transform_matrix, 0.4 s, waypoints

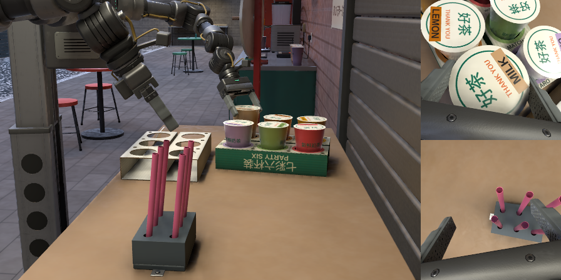R 271 -611 270, 54 11 -84, 15 -99 -3, 104. L 551 35 156, 33 -59 -74, -87 -49 0, 93. Base. Camera 252 -1611 469, 10 97 -24, 99 -11 0
right matrix: 0.830 0.153 0.537 0.271 0.109 -0.988 0.113 -0.611 0.547 -0.035 -0.836 0.270; gripper: 0.104
left matrix: 0.359 -0.873 0.330 0.551 -0.642 -0.488 -0.591 0.035 0.677 0.000 -0.736 0.156; gripper: 0.093
base: 0.000 0.000 0.000

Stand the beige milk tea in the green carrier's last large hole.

right matrix: 0.823 0.166 0.543 0.270 0.119 -0.985 0.121 -0.611 0.555 -0.035 -0.831 0.270
left matrix: 0.358 -0.868 0.343 0.550 -0.636 -0.496 -0.591 0.035 0.683 -0.006 -0.730 0.131; gripper: 0.089
base: 0.000 0.000 0.001
